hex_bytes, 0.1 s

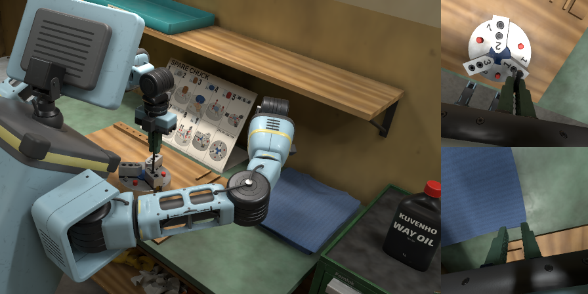R 203 731 1118, 0 100 -1, -65 0 -76, 22. L -112 702 1165, 1 100 3, 88 0 -47, 6. Base. Camera 893, 6 50 86, 99 -11 0

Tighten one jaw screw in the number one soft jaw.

800800800800800800CD18037F58068108015D5FFF800800800
